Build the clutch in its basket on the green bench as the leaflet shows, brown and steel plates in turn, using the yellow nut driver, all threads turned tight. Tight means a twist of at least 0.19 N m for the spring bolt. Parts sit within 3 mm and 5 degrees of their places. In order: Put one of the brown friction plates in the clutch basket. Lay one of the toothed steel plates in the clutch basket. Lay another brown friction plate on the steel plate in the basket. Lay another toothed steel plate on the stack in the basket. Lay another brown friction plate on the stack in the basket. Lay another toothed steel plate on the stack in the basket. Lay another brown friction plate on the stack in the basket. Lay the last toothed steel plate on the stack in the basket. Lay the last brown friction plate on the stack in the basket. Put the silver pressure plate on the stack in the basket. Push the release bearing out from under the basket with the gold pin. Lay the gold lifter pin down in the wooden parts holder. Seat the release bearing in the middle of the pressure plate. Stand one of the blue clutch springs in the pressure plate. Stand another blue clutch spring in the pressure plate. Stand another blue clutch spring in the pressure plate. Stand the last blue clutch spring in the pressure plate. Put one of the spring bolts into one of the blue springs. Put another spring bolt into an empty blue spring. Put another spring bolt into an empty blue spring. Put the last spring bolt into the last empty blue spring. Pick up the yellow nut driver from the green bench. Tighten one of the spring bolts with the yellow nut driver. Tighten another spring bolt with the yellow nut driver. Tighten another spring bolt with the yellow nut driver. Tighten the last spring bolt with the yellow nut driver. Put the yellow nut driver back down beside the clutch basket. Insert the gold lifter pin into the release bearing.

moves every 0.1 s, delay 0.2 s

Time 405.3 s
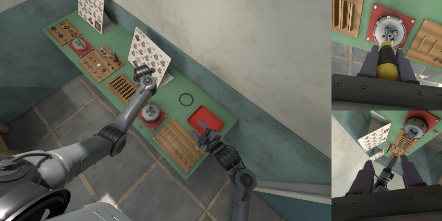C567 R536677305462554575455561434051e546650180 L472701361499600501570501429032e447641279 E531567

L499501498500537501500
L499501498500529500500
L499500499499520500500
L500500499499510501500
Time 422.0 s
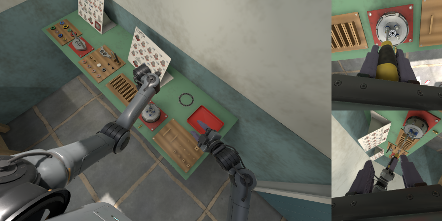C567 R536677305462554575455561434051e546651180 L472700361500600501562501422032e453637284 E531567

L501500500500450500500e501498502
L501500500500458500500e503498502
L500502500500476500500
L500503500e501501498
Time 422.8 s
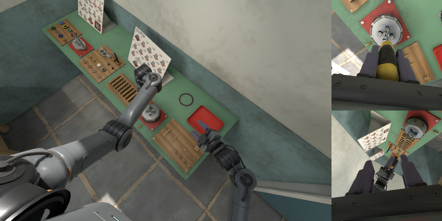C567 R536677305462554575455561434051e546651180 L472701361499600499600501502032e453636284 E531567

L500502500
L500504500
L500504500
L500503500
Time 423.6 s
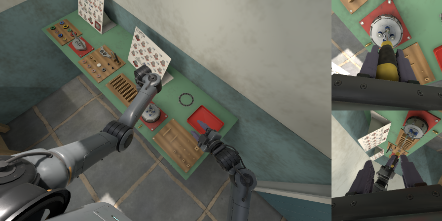C567 R536677305462554575455561434051e546650180 L472703361499600500600501502032e455636283 E531567

L500500500500526500500
L499500500500539500500
L499500500500550500500
L499500500500555500500
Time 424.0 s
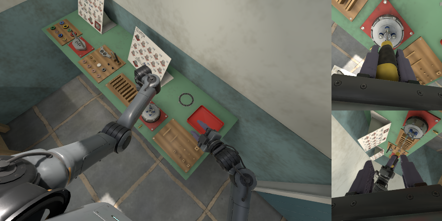C567 R536677305462554575455561434051e546650180 L471703361499600500594501466032e451638282 E531567

L500500500500556501500
L500500501500556501500
L499500501500557500500
L499500501500557500500
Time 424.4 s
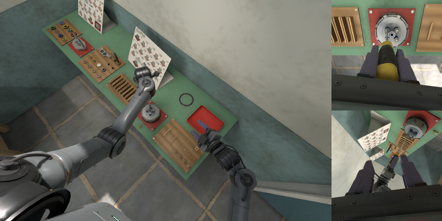C567 R536677305462554575455561434051e546650180 L472703361499600501537501407032e446642278 E531567

L500500501501556501500
L500500501501556501500
L499500501501556500500
L500500501501555500500
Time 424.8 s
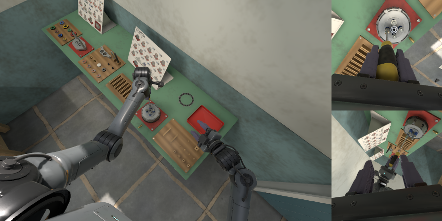C567 R536677305462554575455561434051e546650180 L471703361500600501453501412032e443643275 E531567

L501500501501556501500
L501500501501556500500
L500500501500556500500
L501500501501556500500
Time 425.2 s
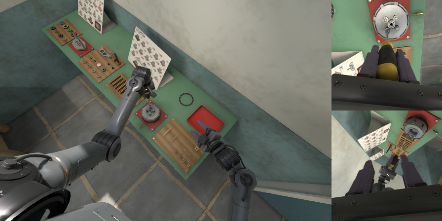C567 R536677305462554575455561434051e546650180 L471703362502600501403502477032e442643276 E531567

L501500500501556500500e496495511
L501500500501556500500
L501500500500556500500
L501500500501556500500
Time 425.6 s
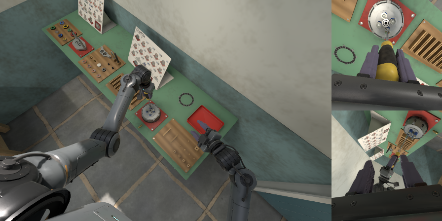C567 R536677305462553575455561434051e546650180 L471703362502600499419502559032e441641280 E531567

L501500500500556500500
L501500500500555500500
L500500499501556500500
L500500499501556500500
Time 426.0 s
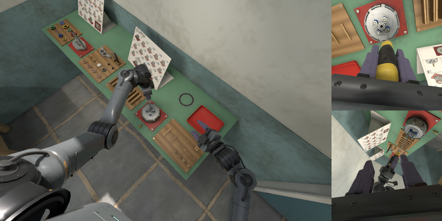C567 R536677305462554575455561434051e546650180 L472703362501600498492502600032e439638287 E531567

L500500500500556500500e491490515
L499500500500556500500e495495508
L499500500501555500500e497500501
L499500500501555500500e498501500
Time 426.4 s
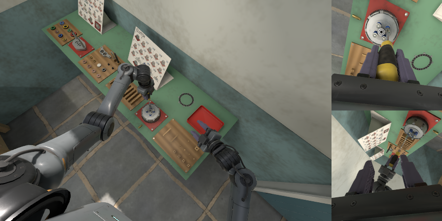C567 R536677305462554575455561434051e546651180 L472703361500600498570502571032e436634293 E531567

L500500500501553500500e499501499
L500500500500542500500e499501499
L500500500500528500500e499501498
L500500500500515500500
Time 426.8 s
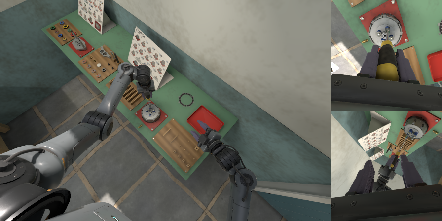C567 R536677305462554575455561434051e546650180 L472703361499600499600501504032e435634293 E531567

hold
hold
L500499501500498500500
L500497501500495500500e505504494
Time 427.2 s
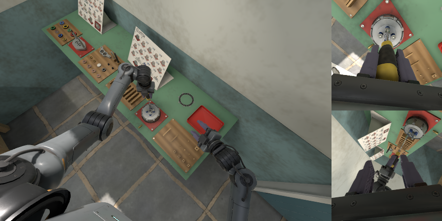C567 R536677305462554575455561434051e546650180 L471703361498600499600501491032e435634293 E531567

L500495500500491500500e509506490
L501495500500485500500e508506490
L501496500500472500500
L500497500500458500500
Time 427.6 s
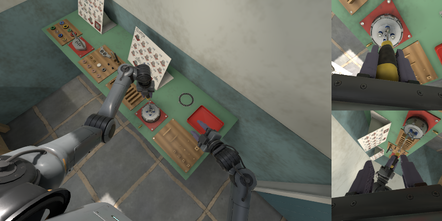C567 R536677305462554575455561434051e546650180 L472702361499600499600501505032e438636290 E531567

L500499500500450500500
L500500501500446500500
L500499501500444500500
L501499500500445501500
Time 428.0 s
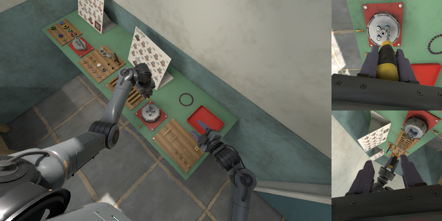C567 R536677305462554575455561434051e546650180 L472701361500600498572501570032e441639284 E531567

L500500500500445501500
L500499501500444500500
L500499501500444500500
L500499501500444500500
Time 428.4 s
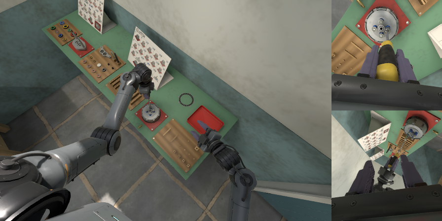C567 R536677305462554575455561434051e546650180 L472701362501600498494502600032e443642279 E531567

L500499501501445500500
L500499500500445500500
L500500500500445500500
L499499501500444500500
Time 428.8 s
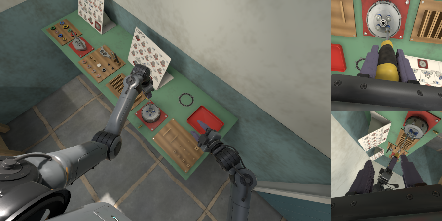C567 R536677305462554575455561434051e546650180 L472701362503600500421502562032e443643276 E531567

L499499500500444500500
L499499500500444500500
L500499500500444500500
L499499500500445500500
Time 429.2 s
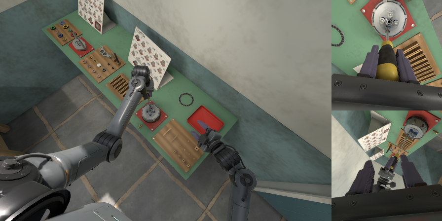C567 R536677305462554575455561434051e546650180 L471701362502600502402502481032e444643275 E531567

L500499500499445500500
L500499500499444500500
L500499500500444500500
L500500499500444500500
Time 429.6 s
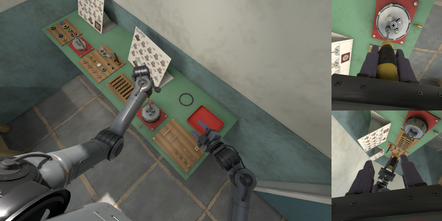C567 R536677305462554575455561434051e546650180 L471700362501600502450502413032e446642278 E531567

L500500499500445500500
L500499500500445500500
L500499500499444500500e511491512
L501499500499444500500e506494509
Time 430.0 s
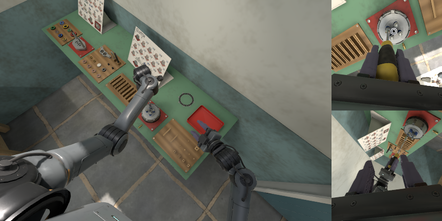C567 R536677305462554575455561434051e546650180 L471700361499600502533502406032e451639282 E531567

L501499500500445501500e502497505
L500499499500446501500e500498503
L501500500500450500500e501498502
L501501500500458499500e502498502
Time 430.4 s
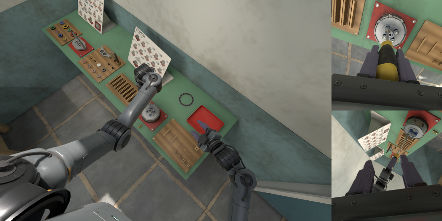C567 R536677305462554575455561434051e546650180 L471700361498600500592502462032e452636284 E531567

L500502500500476500500
L500503500500492500500
hold
hold
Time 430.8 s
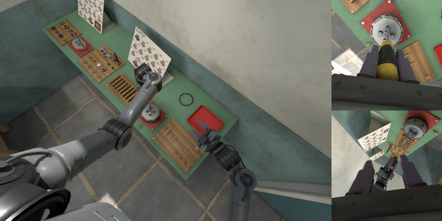C567 R536677305462554575455561434051e546650180 L472701361498600499600502501032e454636285 E531567

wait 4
L499500500
L499501500
L499502500
L500503500
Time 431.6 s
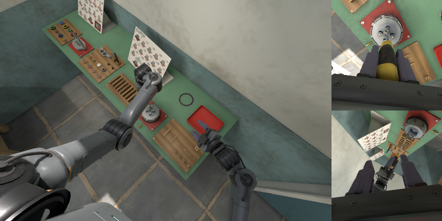C567 R536677305462554575455561434051e546650180 L471701361498600499600502501032e454636285 E531567

L500504500
L500504500
L500503500
hold
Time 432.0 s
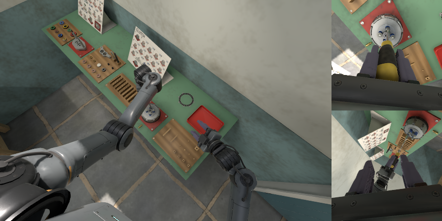C567 R536677305462554575455561434051e546650180 L471703361499600499600501501032e455636284 E531567

hold
hold
L499500500500512501500
L499500500500525501500
L499500500500539501500e484509491
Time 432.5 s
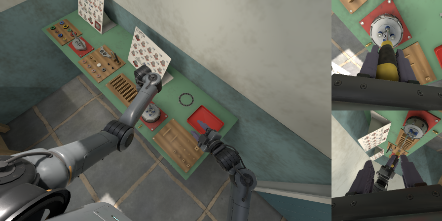C567 R536677305462554575455561434051e546650180 L472703361499600499600501498032e455636284 E531567

L499500500500551501500
L498500500500556501500
L499500501500557500500
L499500501500557500500
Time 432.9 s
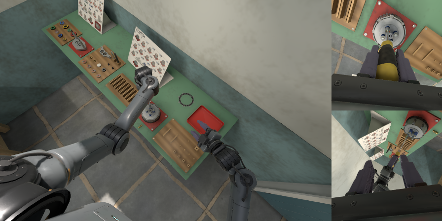C567 R536677305462554575455561434051e546650180 L471703361498600500579502438032e448640279 E531567

L499500501500557501500
L499500500500556501500
L499500501500556500500
L499500501500557500500
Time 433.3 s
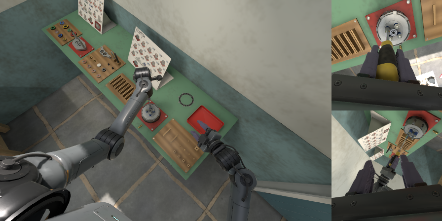C567 R536677305462554575455561434051e546650180 L471703361499600502504502400032e444643276 E531567

L500500501500557501500
L501500500500556501500
L500500500500556501500
L500500500500556501500
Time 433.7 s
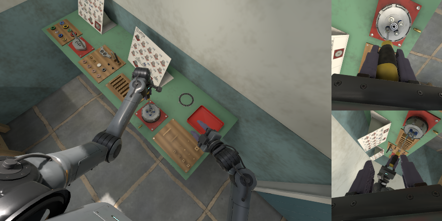C567 R536677305462554575455561434051e546650180 L471703362501600502427502432032e442644275 E531567

L500500500500556501500
L500500500500556501500
L500500500500554501500
L500500500500548501500
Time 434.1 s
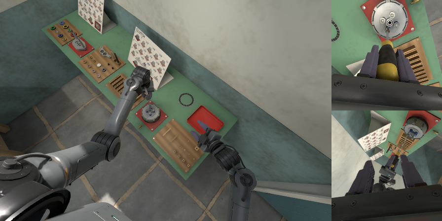C567 R536677305462554575455561434051e546650180 L471704362502600501401502511032e441643276 E531567

L500500500500542501500
L500500500500534501500e497495512
L500500500500527501500
L500500500500521501500
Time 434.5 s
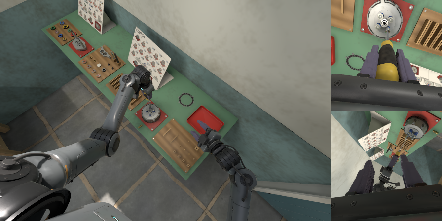C567 R536677305462554575455561434051e546651179 L472704362502600500431502573032e441641281 E531567

L500500499500517501500
L499500500500513501500
L499500500500510501500
L500500500500509501500
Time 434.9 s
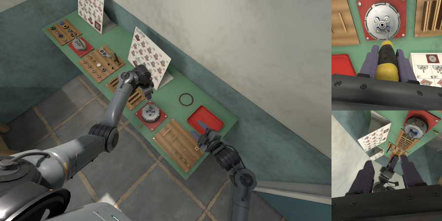C567 R536677305462554575455561434051e546650180 L472703362502600499457501590032e440640283 E531567

L500500500500508501500
L499500500500507500500
L499500499500508500500
L499500499500508501500
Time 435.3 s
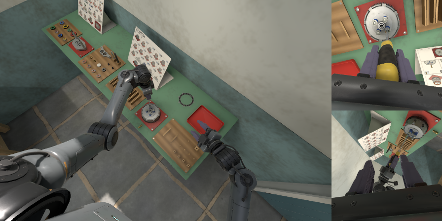C567 R536677305462554575455561434051e546650180 L472703362501600499469502595032e440639284 E531567

L500500500499507501500
L499500500499505501500
L499500500500504501500
hold
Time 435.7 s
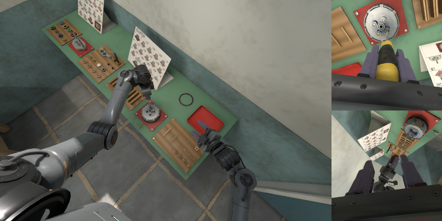C567 R536677305462554575455561434051e546650180 L472703362501600499480502598032e439639285 E531567

hold
L500500500500502500500
L500500499500503500500
L500500500500503501500
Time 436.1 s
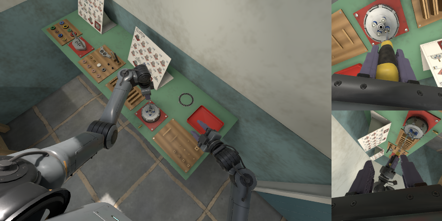C567 R536677305462554575455561434051e546650180 L472703362501600499483502598032e439639285 E531567

L500500500499502501500
L499500500499501500500
hold
hold
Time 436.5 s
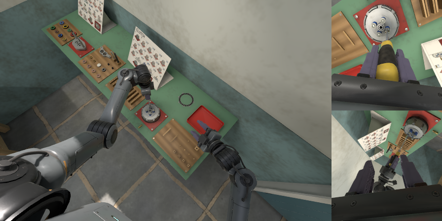C567 R536677305462554575455561434051e546650180 L472703362501600498486502599032e439638286 E531567

hold
L500500500500502501500
L500500499500503501500
L500500500499503500500
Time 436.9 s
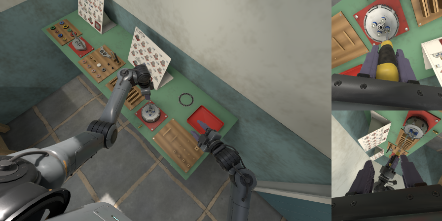C567 R536677305462554575455561434051e546650180 L472703362502600499487502599032e439638286 E531567

L499500500499503500500
hold
L500500499
hold
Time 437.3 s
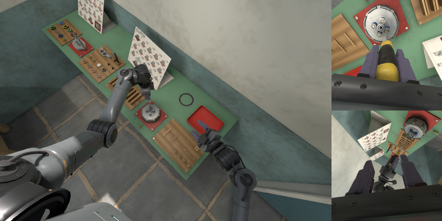C567 R536677305462554575455561434051e546650180 L472703362501600498491502600032e439638286 E531567

hold
L500500499500501501500
L500500499500502501500
L499500500499503500500
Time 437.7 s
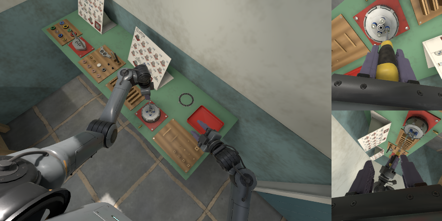C567 R536677305462554575455561434051e546650180 L472703361501600499492501600032e439638286 E531567

L499500500499503500500
hold
hold
hold
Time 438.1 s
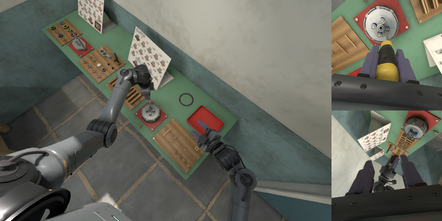C567 R536677305462554575455561434051e546650180 L472703361501600499495501600032e439638286 E531567

L500500500499503501500
L500500500499505501500
L499500500499505500500
L499500499500504500500
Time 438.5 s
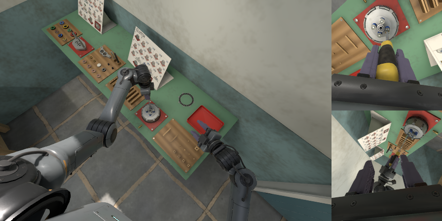C567 R536677305462554575455561434051e546650180 L472703362501600498499502600032e439638287 E531567

hold
hold
L499500500499501500500
hold
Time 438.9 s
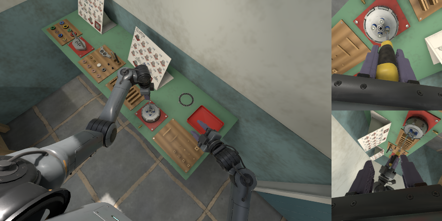C567 R536677305462554575455561434051e546650180 L472703362501600499502501600032e438638287 E531567

hold
L500500500499502501500
L500500500499504501500
L499500499499507500500
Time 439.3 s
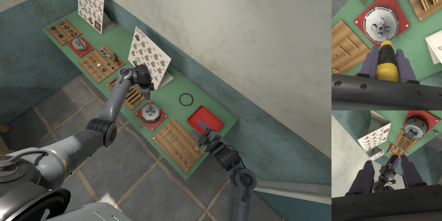C567 R536677305462554575455561434051e546650180 L472703362501600498504502600032e439637287 E531567

L499500499500509500500
L500500499499510501500
L500500499499510501500
L499500499499510500500
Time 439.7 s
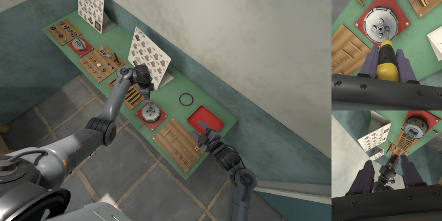C567 R536677305462554575455561434051e546650180 L472703362501600498515501599032e438637288 E531567

L499500499499509500500
L500500500499507501500
L500500500499505501500
L499500499499504500500
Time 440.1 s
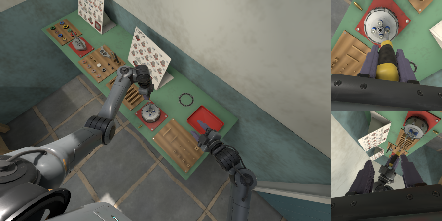C567 R536677305462554575455561434051e546650180 L472703361501600498526501596032e437636290 E531567

L499500499499504500500
L500500500499500501500
hold
hold
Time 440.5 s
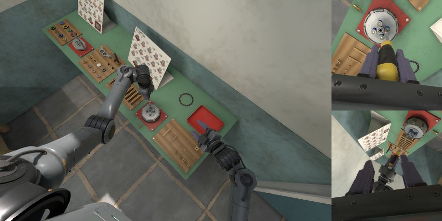C567 R536677305462554575455561434051e546650180 L472703361500600498529501596032e437636290 E531567

L499500500500500500500
hold
hold
L500500500500502501500
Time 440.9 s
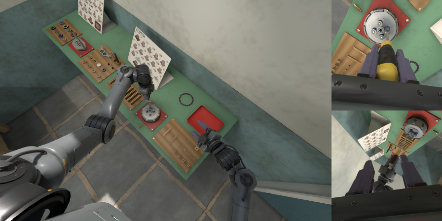C567 R536677305462554575455561434051e546650180 L472703362501600498529501596032e437636290 E531567

L500500499500504501500
L499500500500505500500
L499500500499505500500
hold
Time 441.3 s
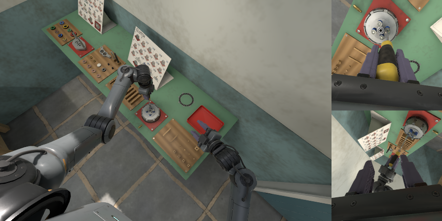C567 R536677305462554575455561434051e546650180 L472703361501600499532501595032e437636290 E531567

hold
L500500500500503500500
L500500500500504500500
L500500500500504500500
